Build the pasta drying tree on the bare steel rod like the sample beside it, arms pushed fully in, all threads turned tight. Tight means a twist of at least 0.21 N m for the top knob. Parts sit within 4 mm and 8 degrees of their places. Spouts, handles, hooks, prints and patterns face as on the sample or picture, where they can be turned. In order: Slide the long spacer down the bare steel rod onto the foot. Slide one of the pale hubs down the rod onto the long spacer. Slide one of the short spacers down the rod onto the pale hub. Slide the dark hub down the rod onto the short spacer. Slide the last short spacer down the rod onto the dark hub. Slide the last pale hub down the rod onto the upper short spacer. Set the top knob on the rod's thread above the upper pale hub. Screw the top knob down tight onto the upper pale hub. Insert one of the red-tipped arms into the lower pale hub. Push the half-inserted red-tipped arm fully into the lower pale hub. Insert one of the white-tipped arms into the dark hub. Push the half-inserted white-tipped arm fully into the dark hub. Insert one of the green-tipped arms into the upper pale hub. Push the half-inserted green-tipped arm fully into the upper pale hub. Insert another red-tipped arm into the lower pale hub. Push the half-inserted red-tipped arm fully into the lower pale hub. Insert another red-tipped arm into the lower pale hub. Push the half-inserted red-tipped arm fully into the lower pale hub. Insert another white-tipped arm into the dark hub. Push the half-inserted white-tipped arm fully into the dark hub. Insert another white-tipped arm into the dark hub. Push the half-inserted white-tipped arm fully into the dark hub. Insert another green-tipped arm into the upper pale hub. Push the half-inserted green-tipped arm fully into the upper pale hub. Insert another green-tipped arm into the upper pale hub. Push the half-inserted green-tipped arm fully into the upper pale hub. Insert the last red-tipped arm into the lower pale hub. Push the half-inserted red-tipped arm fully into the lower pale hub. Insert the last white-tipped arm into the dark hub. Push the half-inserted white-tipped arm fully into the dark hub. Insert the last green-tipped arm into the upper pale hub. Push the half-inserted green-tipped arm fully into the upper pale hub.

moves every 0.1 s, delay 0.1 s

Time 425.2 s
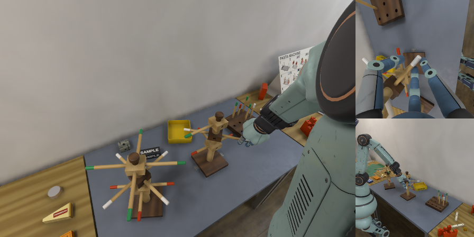C542 R568625360500592538485538409030t500468647i514513656m485508656e543506279 E471542

R509501495
R516501493t500501500
R520502492
R520501493
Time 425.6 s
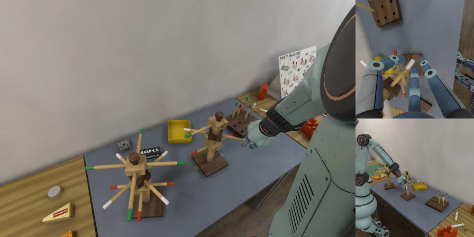C542 R573625358500592538485538409029t500469646i514513656m485508656e544506278 E471542

R512501496
hold
hold
hold
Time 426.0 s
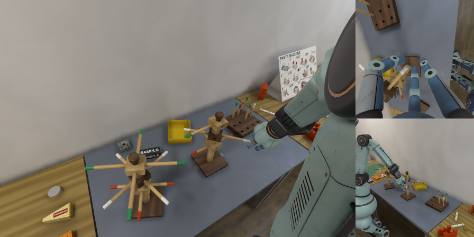C542 R577625356500592538485538409029t500469646i514513656m485508656e545507279 E471542

R499502498499501500500
R498504495499504501500
R496506493500507503500
R494507491500508504500
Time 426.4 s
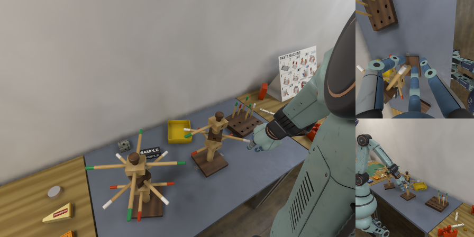C542 R576627355500593538481537409028t500469646i514513656m485508656e545506279 E471542

R492506494500506503500
R491503498500503501500
R491500500500501500500
R491497500
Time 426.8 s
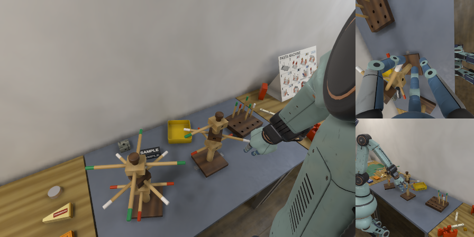C542 R573629353500593538473536411028t500469646i514513656m485508656e544506278 E471542

R491497500t500499500
R492499501
R494500501t500499500
hold
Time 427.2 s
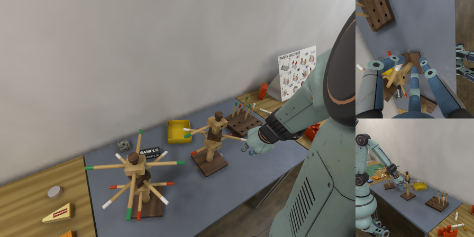C542 R570628353500592538472537411029t500468646i514513656m485508656e542506277 E471542

hold
hold
R492501502
R489502503
R489502503
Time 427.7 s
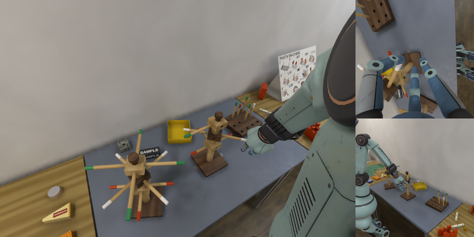C542 R570628353501592538471537412029t500468646i514513656m485508656e542506276 E471542

hold
hold
R496501501
R502500498
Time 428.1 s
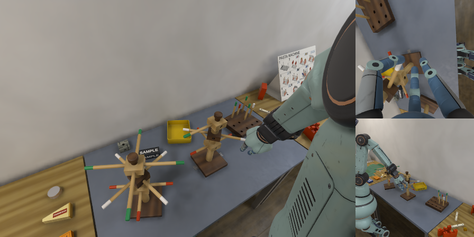C542 R569628354501592539470537412030t500468646i514513656m485508656e541506276 E471542

R508496495
R514491493
R517487494501497496500
R516486498502496492500
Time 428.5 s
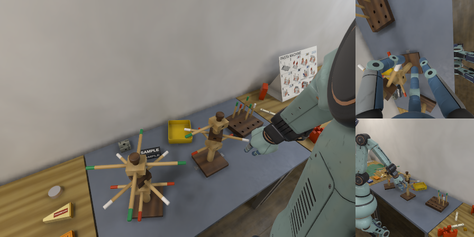C542 R574626351500592538472537411029t500468646i514513656m485508656e543506275 E471542

R513488504502494489500
R512490510502492487500
R511493515503490485500
R510495518504490485500
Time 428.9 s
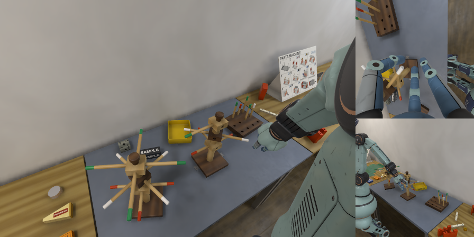C542 R580620353510591541486542410029t500468646i514513656m485508656e541505271 E471542

R507497519504490485500
R506498520504491485500
R504500517504492488500
R501500514504493492500
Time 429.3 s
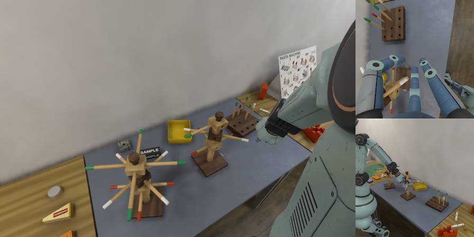C542 R584619361523584548510547413029t500468646i514513656m485508656e542505274 E471542

R500500512504494493500
R502501512503494492500
R504502516503492490500
R503502522505490487500
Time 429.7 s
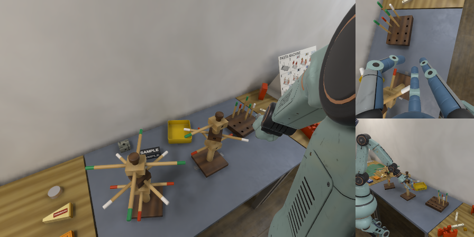C542 R585619367527579555524550417029t500468646i514513656m485508656e543506278 E471542

R502503524506489486500
R502503524506488487500
R502503524506487488500
R502504524507487489500
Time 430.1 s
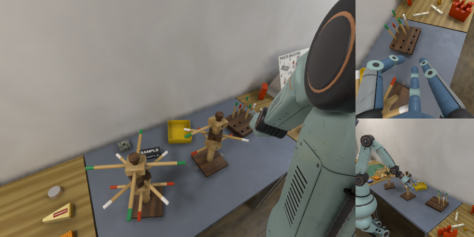C542 R587620377532568566547549427029t500468646i514513656m485508656e545509286 E471542

R503505524507487489500
R503505524507487489500
R503505525507487488500
R503505524507487489500
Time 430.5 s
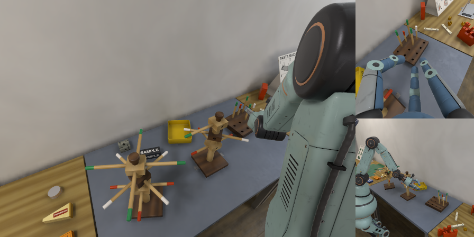C542 R588621388528556578568545443029t500468646i514513656m485508656e549513296 E471542

R503505524507487489500
R503505523507487489500
R503506523507487489500
R503507523507486490500
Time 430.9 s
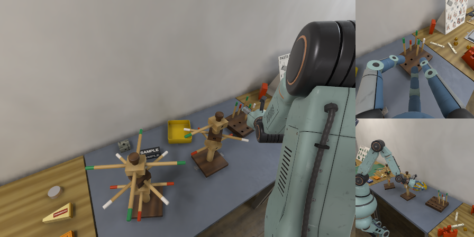C542 R588623399520544587585537462029t500468646i514513656m485508656e554520307 E471542

R503507523507486490500
R503506524507487490500
R503507523507487489500
R502508523508486489500
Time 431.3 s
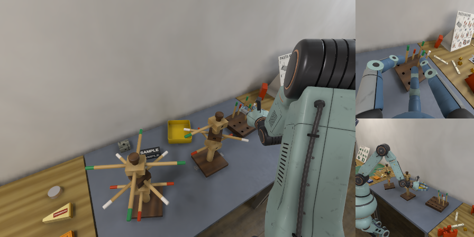C542 R589626409508533594595526483029t500468646i514513656m485508656e561528316 E471542

R502508523508486490500
R502509523507487490500
R502510524507487490500
R501511524508487490500
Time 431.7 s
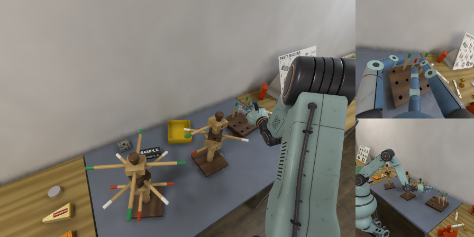C542 R590629420493522597599511505029t500468646i514513656m485508656e569539324 E471542

R501513524507488490500
R500515523506489491500
R499516519504493495500
R498515516503496497500
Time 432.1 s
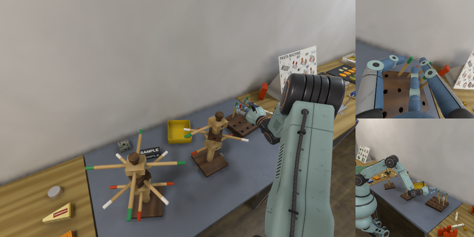C542 R590634430477514596597495524029t500468646i514513656m485508656e576552331 E471542

R497511511
R498507506
R500503502
hold
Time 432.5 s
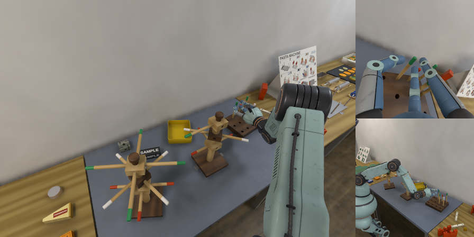C542 R589639435474513596596491527029t500468646i514513656m485508656e577560335 E471542

hold
hold
R500504503
R501508506500499500500
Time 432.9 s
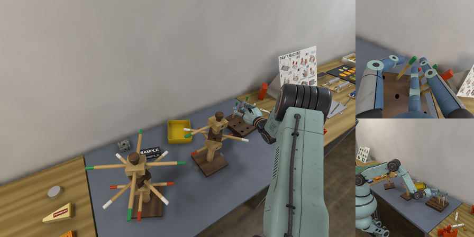C542 R589640435474513596596492527029t500468646i514513656m485508656e577560335 E471542

R500513510
R500517513
R497516513
R495512511
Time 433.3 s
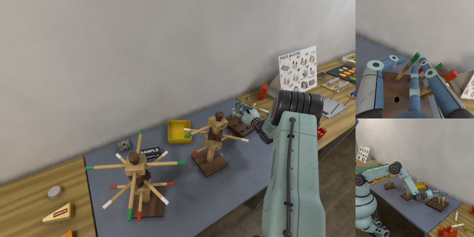C542 R589646440473513596596492528029t500468646i514513656m485508656e578566337 E471542

R495508508
R497505506
hold
hold
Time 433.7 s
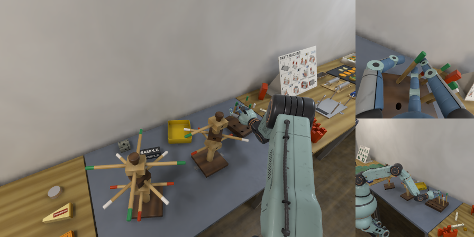C542 R587649443473513596596492528029t500468646i514513656m485508656e577571339 E471542

R500500500
hold
Rt500494499
Rt500507498
Rt500506502
Rt500505503
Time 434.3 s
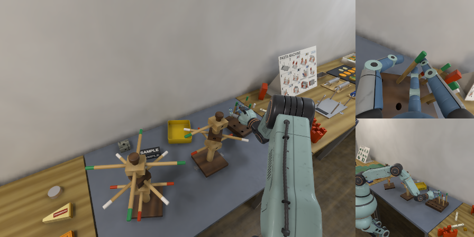C542 R587649443474513596596492528030t500467645i514513656m485508656e577571339 E471542

Rt500506502
Rt500509500
Rt500510499
Rt500510499
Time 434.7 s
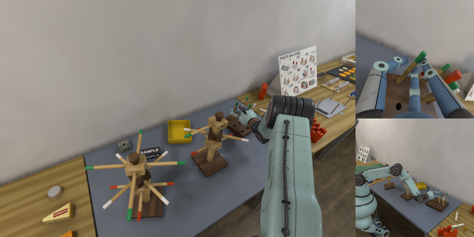C542 R587649443474513596596492528023t500477647i514513656m485508656e577571339 E471542

Rt500510498
Rt500510497
Rt500509497
Rt500507499
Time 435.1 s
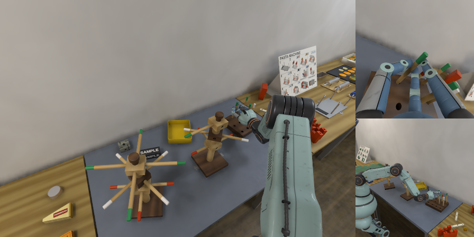C542 R587649443474513596596492528017t500488646i514514656m485510656e577571339 E471542

Rt500506500
R500499500t500506500
R500494500t500506499
R500488500t500506497
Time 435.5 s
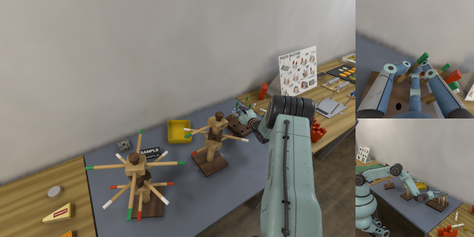C542 R587649443474513596596492528017t500490648i514515656m485511656e577571339 E471542

R500479500
R499472500499500500500
R491472499496501497500
R482476498492502494500
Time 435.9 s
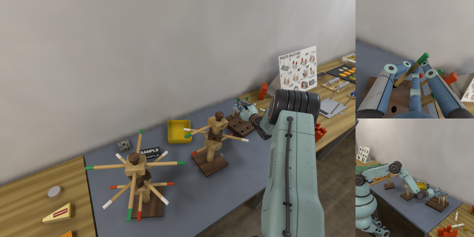C542 R587641443474513596596492528017t500490648i514516656m485512656e575564337 E471542

R473481496489503491500
R467483495487504490500
R465486493486504489500
R465488492486504489500
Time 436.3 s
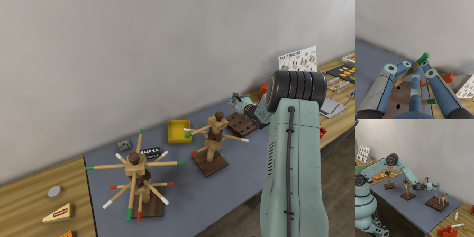C542 R577632442480530593596484525017t500491648i514516656m485512656e565547332 E471542

R464490491485503489500
R463490491485503489500
R464490490485503489500
R464491489485503489500
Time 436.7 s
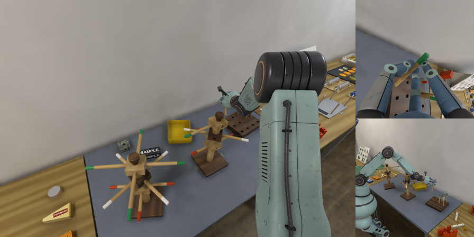C542 R561628438492551586593474525017t500491648i514516656m485512656e551535324 E471542

R464491489485503490500
R464492488485503490500
R465492487484502490500
R466492486484502490500
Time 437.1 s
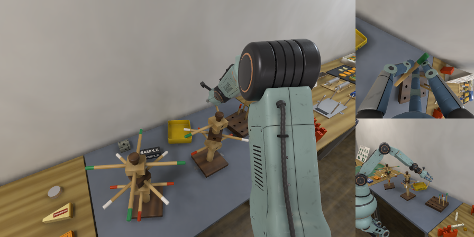C542 R546624433505569572590465528017t500491648i514516656m485512656e540528318 E471542

R467491484484501491500
R470490484484501491500
R472489484483500492500
R474489484483500492500
